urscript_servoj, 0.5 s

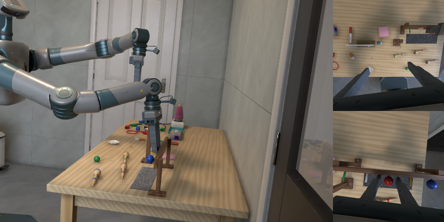R joints 70 24 -49 60 51 -99 35, 813 -289 891, 16 -3 -99, -20 -98 0, 51. L joints 104 7 -86 63 -80 101 -123, 697 2 1103, 0 0 -100, 0 -100 0, 128. Torso joints 671. Camera 785 -1568 1258, 4 99 -16, 100 -3 9
servoj([1.2276, 0.4144, -0.8603, 1.0395, 0.8926, -1.7213, 0.6026]) # right
rq_move(153) # right
servoj([1.8149, 0.1290, -1.4980, 1.1034, -1.4017, 1.7703, -2.1415]) # left
rq_move(0) # left
set_torso([0.671])

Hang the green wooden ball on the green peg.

servoj([1.2736, 0.4344, -0.8679, 1.0946, 0.9279, -1.7775, 0.6363]) # right
servoj([1.8125, 0.1303, -1.4988, 1.1072, -1.4030, 1.7678, -2.1394]) # left
set_torso([0.673])
